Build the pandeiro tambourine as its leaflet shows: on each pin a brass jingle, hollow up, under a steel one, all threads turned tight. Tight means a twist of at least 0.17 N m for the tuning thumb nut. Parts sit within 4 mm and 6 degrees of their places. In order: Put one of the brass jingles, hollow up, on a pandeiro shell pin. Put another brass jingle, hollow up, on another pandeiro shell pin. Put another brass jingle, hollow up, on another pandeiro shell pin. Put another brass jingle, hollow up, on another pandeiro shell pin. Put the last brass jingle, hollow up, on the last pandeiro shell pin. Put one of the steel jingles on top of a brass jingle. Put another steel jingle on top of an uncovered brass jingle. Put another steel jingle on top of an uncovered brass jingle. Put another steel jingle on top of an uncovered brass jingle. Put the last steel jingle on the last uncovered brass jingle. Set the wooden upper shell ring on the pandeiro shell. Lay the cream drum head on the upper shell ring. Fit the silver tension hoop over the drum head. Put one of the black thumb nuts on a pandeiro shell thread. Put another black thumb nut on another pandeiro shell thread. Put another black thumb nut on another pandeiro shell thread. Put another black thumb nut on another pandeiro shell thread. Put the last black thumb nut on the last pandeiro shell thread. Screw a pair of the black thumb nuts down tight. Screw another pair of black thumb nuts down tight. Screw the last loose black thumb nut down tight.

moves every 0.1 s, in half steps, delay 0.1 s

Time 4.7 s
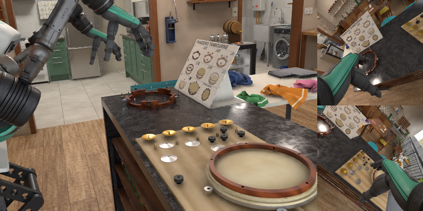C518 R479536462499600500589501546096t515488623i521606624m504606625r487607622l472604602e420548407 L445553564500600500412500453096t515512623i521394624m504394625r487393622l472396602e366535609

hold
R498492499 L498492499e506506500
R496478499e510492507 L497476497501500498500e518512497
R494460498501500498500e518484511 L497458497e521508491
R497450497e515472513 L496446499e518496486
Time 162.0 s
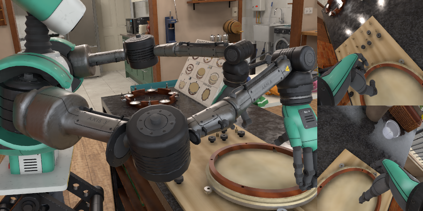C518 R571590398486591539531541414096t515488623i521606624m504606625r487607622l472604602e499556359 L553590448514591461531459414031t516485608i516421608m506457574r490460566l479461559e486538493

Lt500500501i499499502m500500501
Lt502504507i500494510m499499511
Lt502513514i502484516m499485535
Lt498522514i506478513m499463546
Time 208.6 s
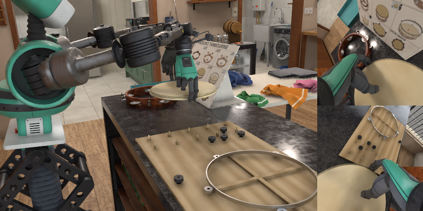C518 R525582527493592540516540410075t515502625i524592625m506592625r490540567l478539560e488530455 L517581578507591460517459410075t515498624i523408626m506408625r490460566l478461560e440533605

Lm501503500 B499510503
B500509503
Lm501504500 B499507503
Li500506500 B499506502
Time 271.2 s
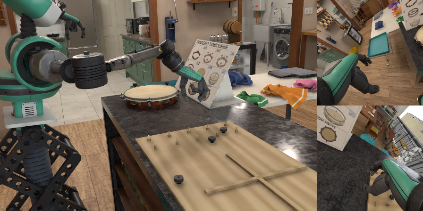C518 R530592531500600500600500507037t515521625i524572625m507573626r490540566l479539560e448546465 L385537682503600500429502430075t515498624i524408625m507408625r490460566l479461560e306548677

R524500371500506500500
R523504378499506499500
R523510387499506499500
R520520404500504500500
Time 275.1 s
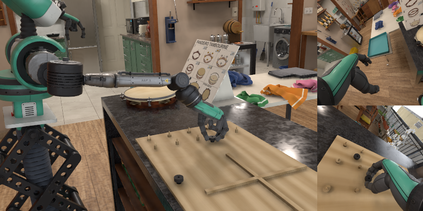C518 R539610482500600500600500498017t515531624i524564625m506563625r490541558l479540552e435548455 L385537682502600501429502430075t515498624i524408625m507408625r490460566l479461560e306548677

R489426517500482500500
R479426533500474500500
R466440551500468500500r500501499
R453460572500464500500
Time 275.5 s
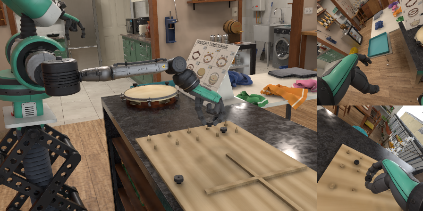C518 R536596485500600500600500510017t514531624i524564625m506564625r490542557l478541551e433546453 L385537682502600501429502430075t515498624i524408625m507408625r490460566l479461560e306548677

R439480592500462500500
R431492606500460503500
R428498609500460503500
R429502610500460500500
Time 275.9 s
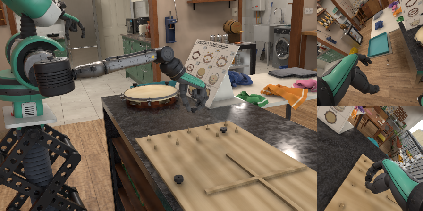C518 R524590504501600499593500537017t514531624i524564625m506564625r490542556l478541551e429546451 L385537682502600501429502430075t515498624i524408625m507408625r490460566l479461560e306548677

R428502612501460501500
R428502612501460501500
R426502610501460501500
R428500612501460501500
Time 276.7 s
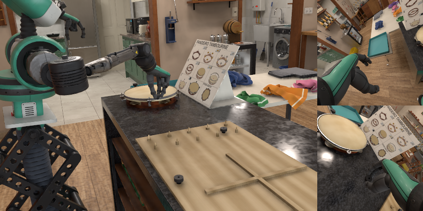C518 R493590551501600499556500583017t514531624i524564625m506564625r490542556l478541551e439547457 L385537682502600501429502430075t515498624i524408625m507408625r490460566l479461560e306548677

R429498610501460501500e561498555
R428500609500462500500
R426500610500462500500
R426500610501460501500
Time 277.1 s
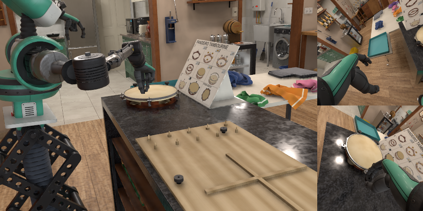C518 R477590575501600499529500596017t514531624i524564625m506564625r490542556l478541551e452547470 L385537682502600501429502430075t515498624i524408625m507408625r490460566l479461560e306548677

R429500610501460501500
R431502606501462501500e548500602
R435506599501464501500e537500599
R448510581503470500500e524504583
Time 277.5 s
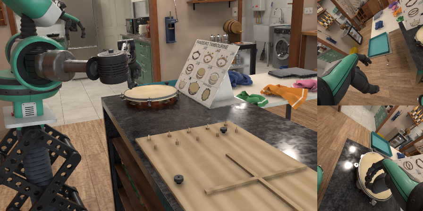C518 R462591598500600499500501600017t514531624i524564625m506564625r490542556l478541551e465548491 L385537682502600501429502430075t515498624i524408625m507408625r490460566l479461560e306548677

R462510558503480500500
R479508533501488499500
R493502513
hold
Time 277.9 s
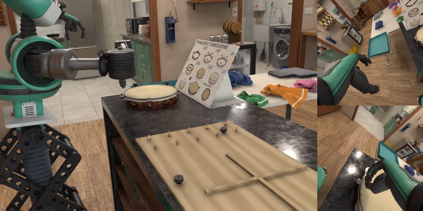C518 R453593612500600499483501599017t514531624i524564625m506564625r490542556l478541551e468548505 L385537683503600501429502430075t515498624i524408625m507408625r490460566l479461560e306548677

hold
hold
hold
hold
R499500499
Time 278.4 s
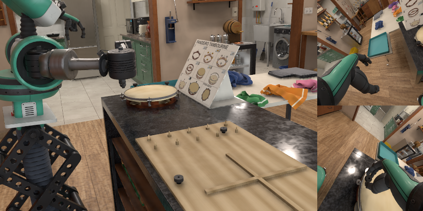C518 R453593612501600500483500599017t514531624i524564625m506564625r490542556l478541551e468549505 L385537683503600501429502430075t515498624i524408625m507408625r490460566l479461560e306548677

hold
R500500500
hold
R499500499
R493508493
R489516486
R489520486
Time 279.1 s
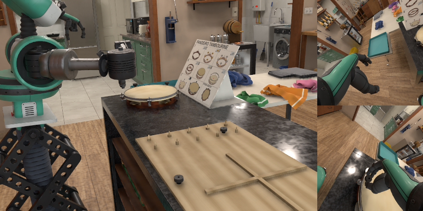C518 R452594611501600500483500599017t514531624i524564625m506564625r490542556l478541551e468549505 L385537683503600501429502430075t515498624i524408625m507408625r490460566l479461560e306548677

R493518490
R497510494
hold
hold
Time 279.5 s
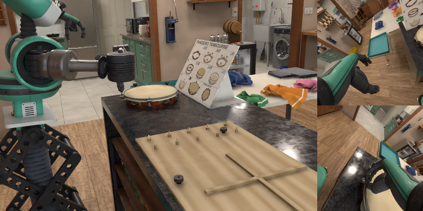C518 R450597609500600500483500599017t514531624i524564625m506564625r490542556l478541551e468550502 L385537682503600501429502430075t515498624i524408625m507408625r490460566l479461560e306548677

hold
R499504501
R499508501
R500510500
R500510500
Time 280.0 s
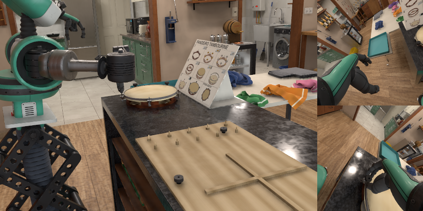C518 R450598609500600500483500599017t514531624i524564625m506564625r490542556l478541551e468551503 L385537682503600501429502430075t515498624i524408625m507408625r490460566l479461560e306548677

R500510500
R500510500
R500510500
R500510500
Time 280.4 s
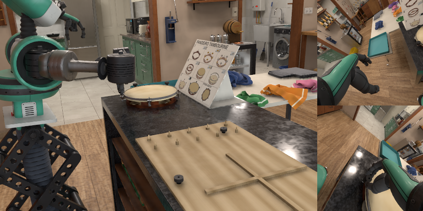C518 R450601609500600500483500599017t514531624i524564625m506564625r490542556l478541551e468552503 L385537682503600501429502430075t515498624i524408625m507408625r490460566l479461560e306548677

hold
R500498500t502510497m500496499r500501499
hold
R500500500
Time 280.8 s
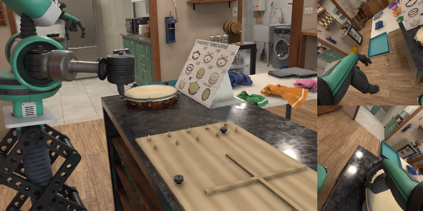C518 R450601609500600500483500599017t514531624i524563625m506564625r490542556l478541551e468552503 L385537682503600501429502430075t515498624i524408625m507408625r490460566l479461560e306548677

R499500499
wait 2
R499500499500538500500e499506496
R499500499500578500500
R499500499500596500500
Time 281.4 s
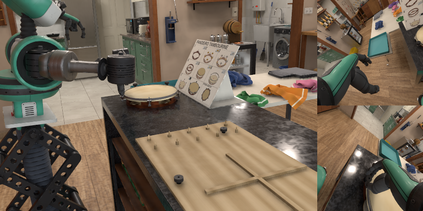C518 R450601609500600500493500600017t514531624i524563625m506564625r490543556l478541551e468553502 L385537683503600501429502430075t515498624i524408625m507408625r490460566l479461560e306548677

R499500499500602500500
R497500500500608500500
R497500500500612500500
R497500500500612500500e498508609
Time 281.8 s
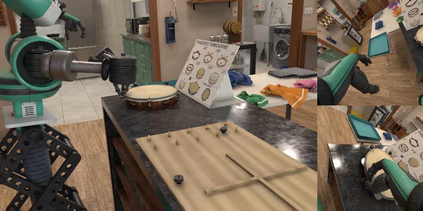C518 R450601609500600499562501578017t514532624i524564625m506564625r490543556l478541551e469554511 L385537682502600501429502430075t515498624i524408625m507408625r490460566l479461560e306547677

R494500500499612499500m500494498e491488616
R496500499499588499500e490472589
R496500499499544499500
R499500499497512500500
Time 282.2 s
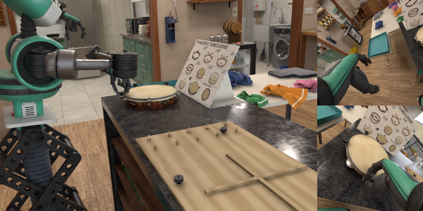C518 R450601609500600500599500513017t514532624i524564625m506564625r490543556l478541551e468553532 L385537683502600501429502430075t515498624i524408625m507408625r490460566l479461560e306548677

hold
hold
Rt501505499i499497499m500497499
Rt499500500i500499500m500500501e501486499
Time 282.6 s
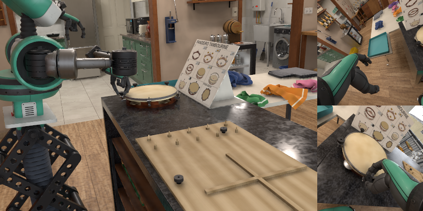C518 R450601609500600499600500508017t515532624i524564625m506564625r490543556l478541551e467552534 L385537682502600501429502430075t515498624i524408625m507408625r490460566l479461560e306548677

Rt500499500i500501500m500501500
Rt500498500i500502500m500502500
R499500499t500498500i500502500m500502499
Rt500497500i500503500m500503500
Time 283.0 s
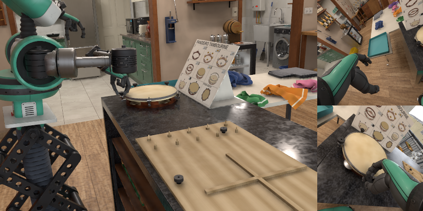C518 R450601609500600499600500508021t515530624i524566625m506566626r490543556l478541551e467550534 L385537683503600501429502430075t515498624i524408625m507408625r490460566l479461560e306548677

Rt500493500i500508500m500507500r500498504l500500502
Rt500493500r500499504l500499503
Ri500504500m500504500r500498507l501498506
Rt501497500
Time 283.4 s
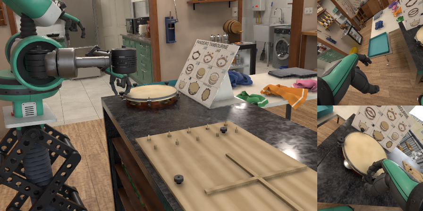C518 R450601609500600499600500508033t514524624i524573625m506572625r490542559l478541553e467550534 L385537682503600501429502430075t515498624i524408625m507408625r490460566l479461560e306548677

Ri500499500r500500503l500500503
Rr500500502l500500502e501486499
R500488500r500500502l500500502e500468503
R501466499e500454500
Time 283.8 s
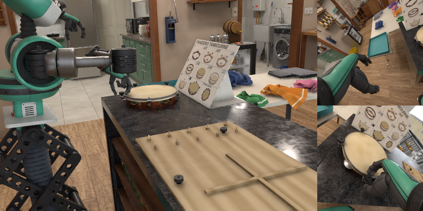C518 R450602609500600499600500508037t515521624i524573625m506573625r490541564l478540558e467549534 L385537683503600501429502430075t515498624i524408625m507408625r490460566l479461560e306548677

R507456490r500500502e501448487
R520458477500504500500e501448473
R538470459500508500500e503444449
R559484438500514500500e503452426
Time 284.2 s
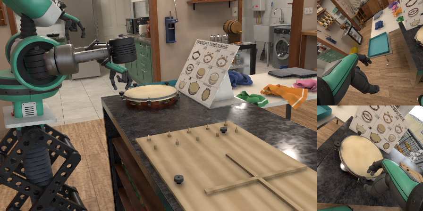C518 R452594607500600499600500507037t515521624i524573625m506573625r490541566l479540559e468539531 L385537683503600500429502430075t515498624i524408625m507408625r490460566l479461560e306548677

R576492421500518500500e503476407
R585496412500520500500e500498398
R588500407500518500500e493510394
R588500407499518499500e487514397
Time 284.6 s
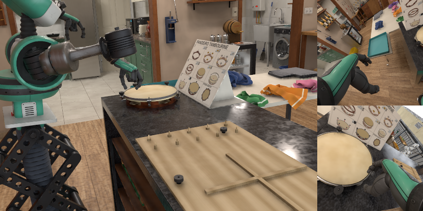C518 R467592591500600500600500495037t515521624i524573625m506573625r490541566l479540559e468533512 L385537683503600500429502430075t515498624i524408625m507408625r490460566l479461560e306548677

R588498407499520499500e480512407
R589500408499520499500e475508415
R589498408500520500500
R586498408500520500500
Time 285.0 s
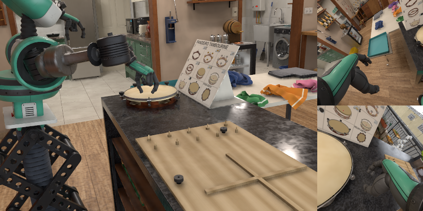C518 R486592571500600499598500481037t515521624i524573625m506573625r490541566l479540559e464536491 L385537682503600500429502430075t515498624i524408625m507408625r490460566l479461560e306548677

R585502407499520499500
R588500407499518499500
R588498407500518500500
R586498408501520499500
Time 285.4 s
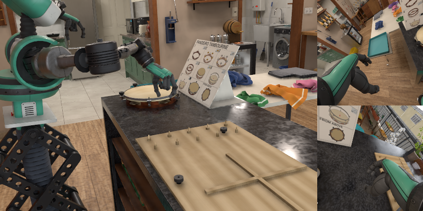C518 R505592551499600499594501467037t515521624i524573625m506573625r490541566l479540559e458539478 L385537682503600501429502430075t515498624i524408625m507408625r490460566l479461560e306547677

R586498408499520499500
R586500408499520499500
R588500410500520497500
R588498410500518497500e501494499
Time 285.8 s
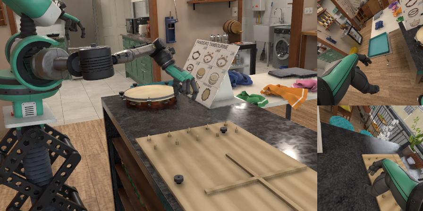C518 R524592531499600500589501454037t515521624i524573625m506573625r490541566l479540559e454542472 L385537682503600501429502430075t515498624i524408625m507408625r490460566l479461560e306547677

R582502412499518499500
R578508419500518500500
R568518432501516499500
R555528445500514497500
